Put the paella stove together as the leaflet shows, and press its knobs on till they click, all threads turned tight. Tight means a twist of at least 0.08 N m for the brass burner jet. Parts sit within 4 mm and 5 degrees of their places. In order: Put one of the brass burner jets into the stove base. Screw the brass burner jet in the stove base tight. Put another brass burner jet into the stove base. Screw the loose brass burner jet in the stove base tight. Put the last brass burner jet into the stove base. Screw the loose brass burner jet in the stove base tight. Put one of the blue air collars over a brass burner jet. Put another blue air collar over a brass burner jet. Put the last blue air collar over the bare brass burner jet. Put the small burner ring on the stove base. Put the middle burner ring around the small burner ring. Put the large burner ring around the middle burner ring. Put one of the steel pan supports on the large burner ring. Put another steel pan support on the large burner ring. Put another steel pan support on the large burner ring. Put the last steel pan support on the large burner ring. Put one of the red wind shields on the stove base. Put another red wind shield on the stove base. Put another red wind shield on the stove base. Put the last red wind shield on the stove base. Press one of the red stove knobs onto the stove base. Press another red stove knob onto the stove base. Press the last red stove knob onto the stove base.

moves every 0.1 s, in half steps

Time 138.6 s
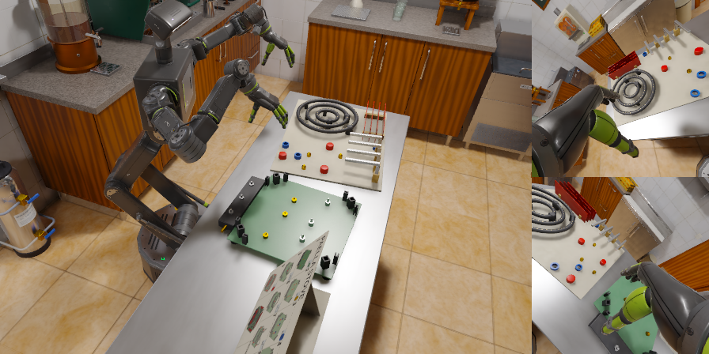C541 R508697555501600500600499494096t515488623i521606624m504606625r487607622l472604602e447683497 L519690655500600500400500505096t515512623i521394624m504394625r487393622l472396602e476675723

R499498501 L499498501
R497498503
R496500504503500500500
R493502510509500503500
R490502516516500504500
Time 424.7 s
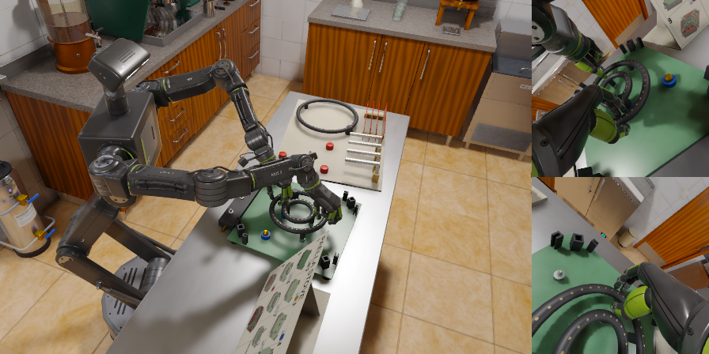C541 R558742481499600494594499465024t515527625i524566625m506566626r490541563l478540556e468686453 L517744504498600495417501556021t515472624i524436626m506437625r490457556l478458551e469670586

R497498503r500500502l500500502
R499498504r500500502
L499498501m501495501
Rr500499501l501500501
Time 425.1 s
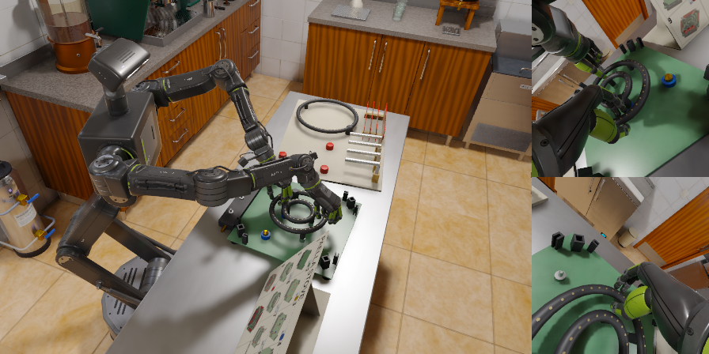C541 R558742482499600494594499465024t515527625i524566625m506566626r490541565l478540558e468686454 L517744504498600495417501556021t515472624i524436626m507436624r490457556l478458551e469670586

Rr500499501
Lm500495501
R497486500l500499501 L497488500
R499464501 L499472501m500495501
R499440501 L499456501m500496501
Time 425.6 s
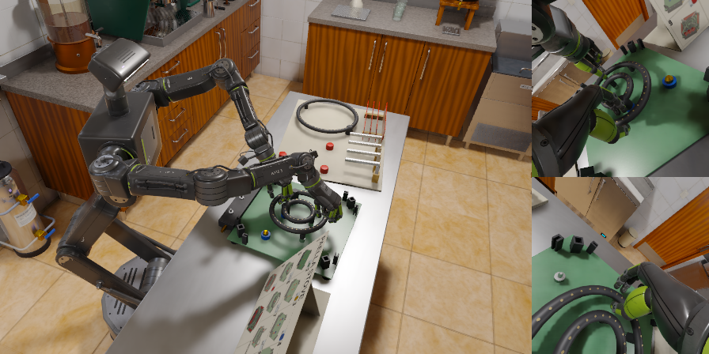C541 R558739482499600494594499465024t515527625i524566625m506566626r490540566l479539560e468685454 L518741504498600495417501556023t515472624i524436626m507432625r490457556l478458551e468669587

R497420503 L497442503i500499500m500501500r500501502l500501501
R494420503 L496440502m500503500r500502506l501502505
R496436502499500501500 L496452502i500499500r500501504l501502504
R497460500 L497470500499500501500r500501507l501502506e496490499
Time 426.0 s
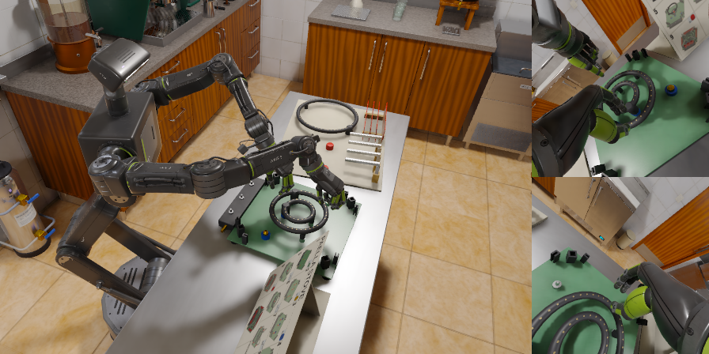C541 R557723482499600494594499465024t515527625i524566625m506566626r490540566l479539560e467678455 L517730504498600495417501556023t515472624i524435626m507434625r490459560l478460554e467665588

hold
L499496501r500501505l500500504
Lr500500502
hold
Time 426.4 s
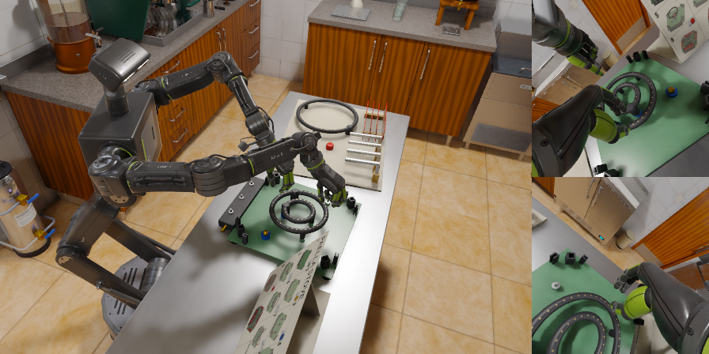C541 R557722482498600493594499465024t515527625i524566625m506566626r490540566l479539560e467678456 L518729504498600494417501556023t515472624i524434626m507434625r490460566l478461559e466664588

hold
hold
L499498504
hold
L497498503
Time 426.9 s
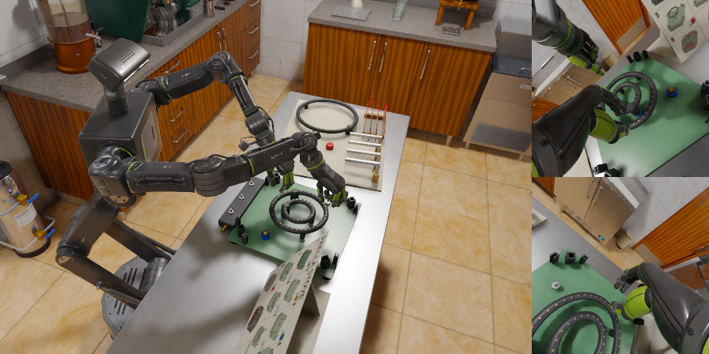C541 R557722482498600493594499465024t515527625i524566625m506566626r490540566l479539560e467678455 L518729504498600494417501556023t515472624i524434626m507434625r490460566l478461559e466664589

hold
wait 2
B501504500
B504511500
B507519499
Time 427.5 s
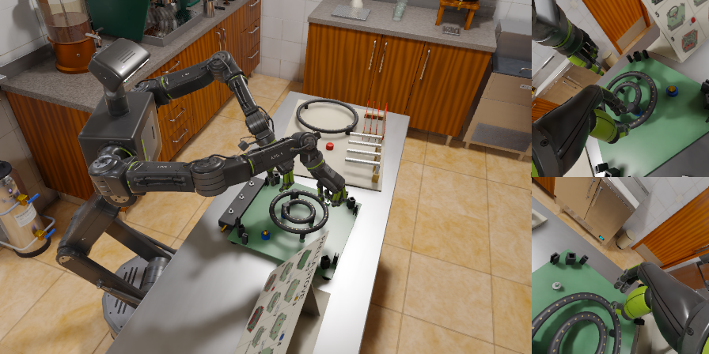C541 R558722482498600494593499464024t515527625i524566625m506566626r490540566l479539560e468678457 L518729505498600495417501556023t515472624i524434626m507434625r490460566l478461559e467664591

B510526499
B513533500
B515540500
B517546499
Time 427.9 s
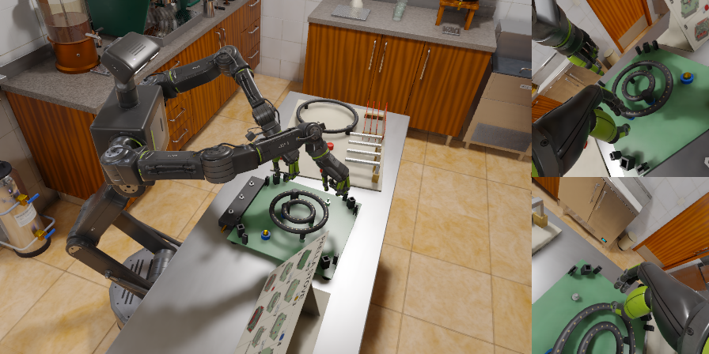C541 R563722497498600494593499464024t515527625i524566625m506566626r490540566l479539560e473678472 L524729520498600494417501556023t515472624i524434626m507434625r490460566l478461559e472664605

B519551498
B521556498
B522560499
B523563499
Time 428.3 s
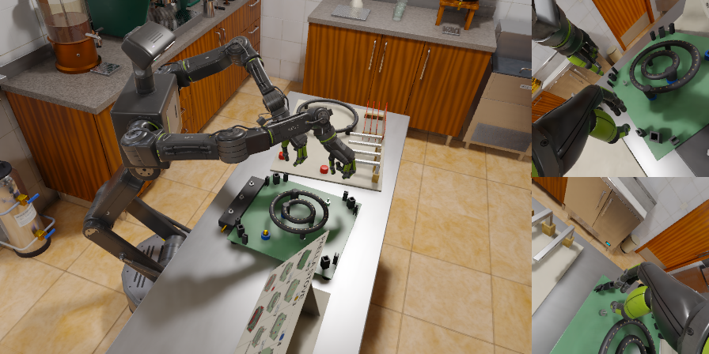C541 R572722520498600493593499464024t515527625i524566625m506566626r490540566l479539560e482678494 L533729542498600495417501556023t515472624i524434626m507434625r490460566l478461559e482664627

B525566499
B525567499
B525567499
B525567498
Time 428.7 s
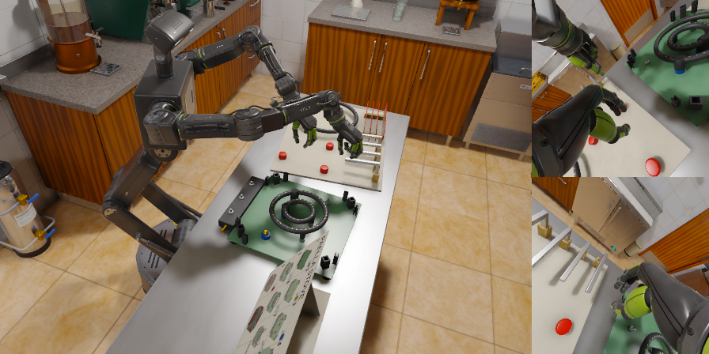C541 R583722548498600493593499464024t515527625i524566625m506566626r490540566l479539560e493678522 L544729571498600494417501556023t515472624i524434626m507434625r490460566l478461559e493664656

B525565498
B524563499
B522560499
B520556499
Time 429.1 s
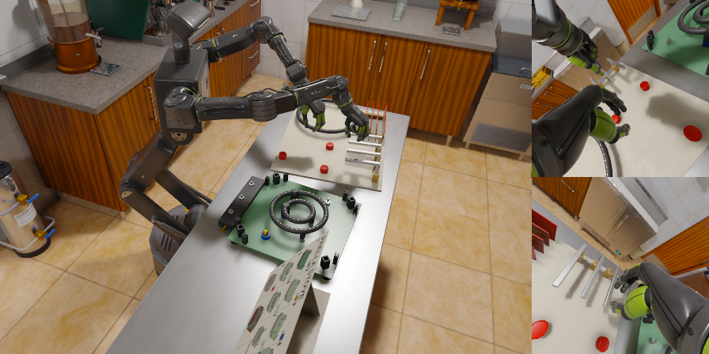C541 R594722574498600493593499463024t515527625i524566625m506566626r490540566l479539560e503678549 L555729598497600494418501557023t515472624i524434626m507434625r490460566l478461559e504664682

R494496497 B519551499
B517546499
B515539499
B513533499
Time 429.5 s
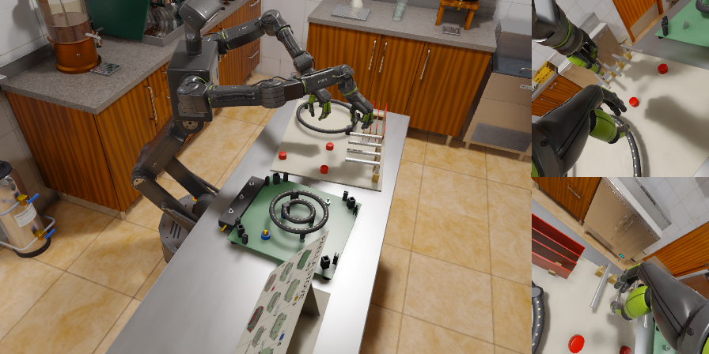C541 R602721594498600493593499463024t515527625i524566625m506566626r490540566l479539560e511677569 L563729618498600494418501557023t515472624i524434626m507434625r490460566l478461559e513664702

B510526499
B507519499
B504511500
hold
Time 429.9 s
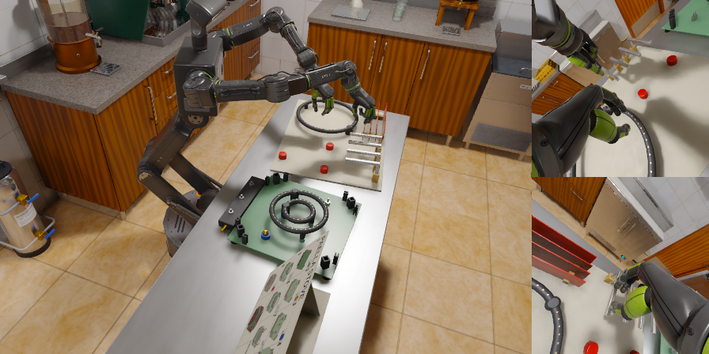C541 R605722603498600493593499463024t515527625i524566625m506566626r490540566l479539560e515677577 L566729626497600494418501557023t515472624i524434626m507434625r490460566l478461559e516664711

hold
hold
hold
hold
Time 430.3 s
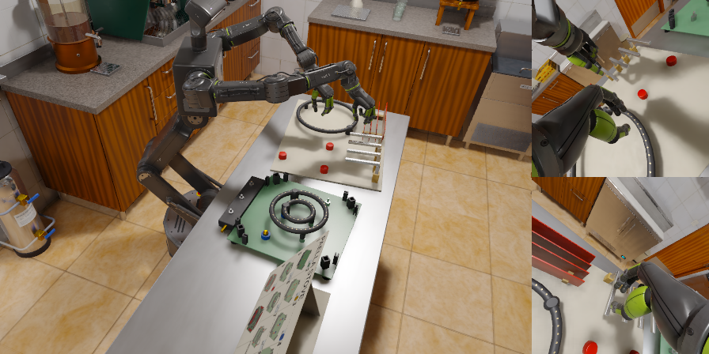C541 R605722601498600494593499463024t515527625i524566625m506566626r490540566l479539560e515678577 L566729625498600495418501557023t515472624i524434626m507434625r490460566l478461559e516664711

hold
hold
hold
hold
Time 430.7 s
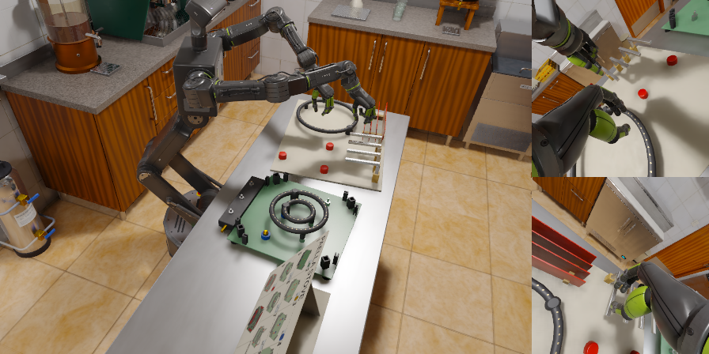C541 R605722602498600493593499463024t515527625i524566625m506566626r490540566l479539560e515678577 L566729625498600494418501557023t515472624i524434626m507434625r490460566l478461559e516664711

hold
R485498510500484500500 L505498524500486500500
R471498519501468499500 L511498549500470500500
R462496525501454499500 L517496569501454499500
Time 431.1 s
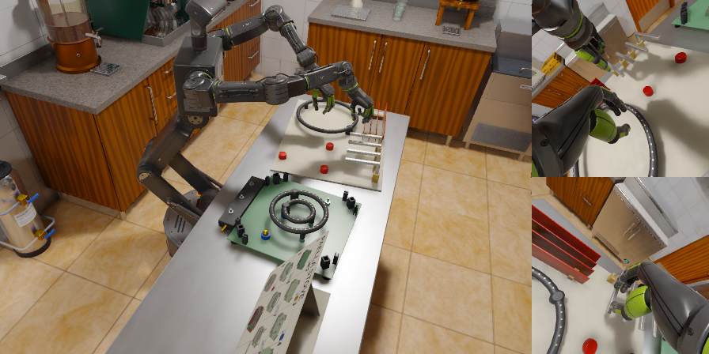C541 R603722604499600493596499474024t515527625i524566625m506566626r490540566l479539560e513677572 L567729630498600494412501548023t515472624i524434626m507434625r490460566l478461559e515662713

R458498526501442499500 L520498577503440500500e492488520
R458500526503434500500 L521498579503432500500e495492511
R459502525503432500500 L523500577503428500500e500502506
R462502525503432500500 L521498573503428500500e506510500
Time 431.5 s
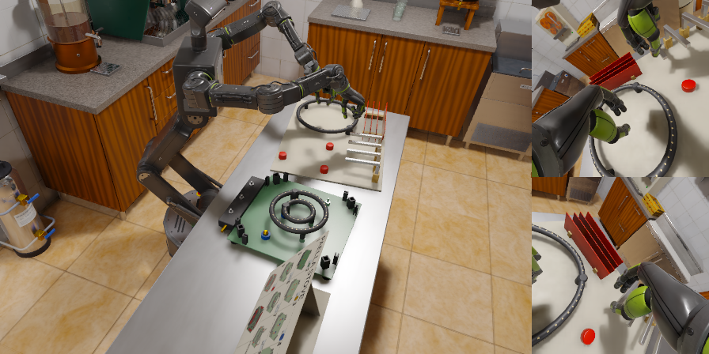C541 R595722609502600494598499520024t515527625i524566625m506566626r490540566l479539560e508680561 L572729646501600495400501502023t515472624i524434626m507434625r490460566l478461559e514660716

R464504523503432503500 L520500572503426500500e504508490
R465504522503432503500 L520498572504428501500e504506482
R465504522504430501500 L518500570503428503500e512522484
R465506522503432500500 L518500570503428503500e515528484
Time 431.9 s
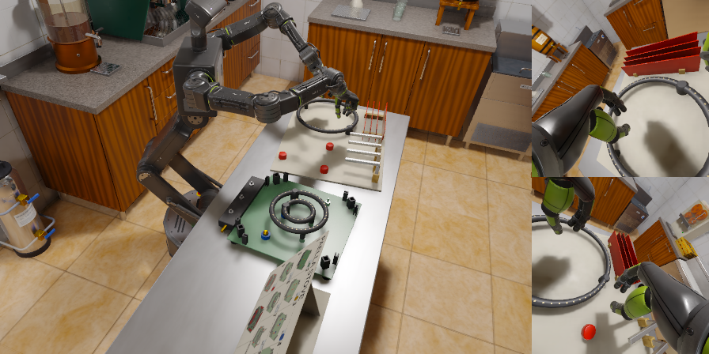C541 R587724614503600497576500565024t515527625i524566625m506566626r490540566l479539560e507685556 L577729662502600497413500450023t515472624i524434626m507434625r490460566l478461559e515662715

R465512522501432501500 L520504572503426503500e514528480
R468520522500432503500 L520506575501428501500e514526477
R472528520500432503500 L521512579501428501500e514528477
R476536516501434501500 L521524579503432503500
